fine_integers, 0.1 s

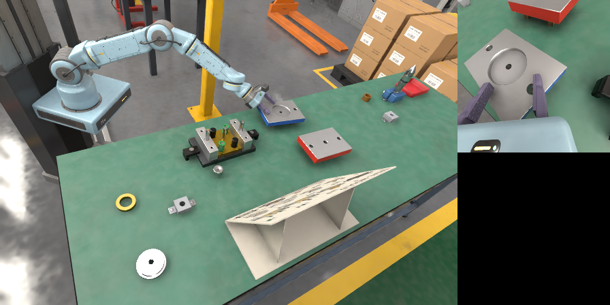R 878 134 64, 89 -11 -45, -13 -99 0, 72. Camera 854 -786 765, -8 66 -74, 96 26 13
87806,13392,6432,26112,-1640,16109,7172

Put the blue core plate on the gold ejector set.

86434,12389,3598,26508,-370,15185,7173
